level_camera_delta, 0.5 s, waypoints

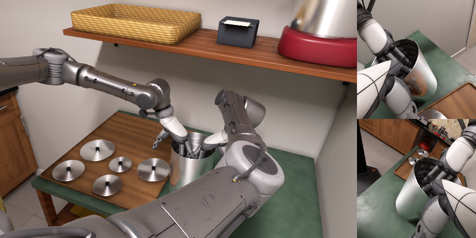R 149 585 639, 14 98 -15, -91 19 37, 102, tips 9 -9 133, 26 105 137, 7 112 135, -12 107 132. L -5 584 701, -22 98 -1, -91 -20 36, 99, tips 9 9 133, 27 -103 138, 6 -110 136, -14 -109 133. Base. Camera 733, 3 52 85, 100 -5 0

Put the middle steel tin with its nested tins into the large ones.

R502502500500500498499t500500500i500496501m499503499r498504501 L500502500500501501501t500500500i499506501m500495499r502496499 B500500500
